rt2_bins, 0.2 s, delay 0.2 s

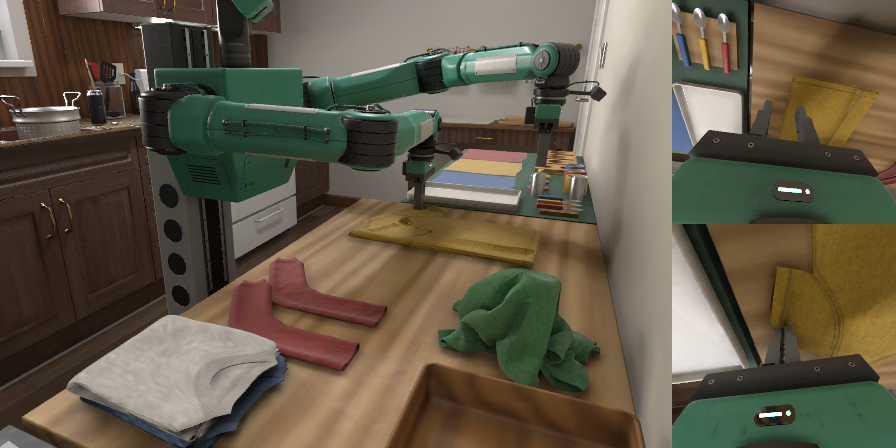R 466 198 14, 0 1 -100, 0 -100 -1, 3. L 747 169 159, 0 0 -100, 0 -100 0, 35. Base. Camera 775 -951 352, -41 86 -32, 90 43 -1

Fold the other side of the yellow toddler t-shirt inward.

0 128 126 133 132 128 128 248 129 125 118 128 128 128 175 128 128 128
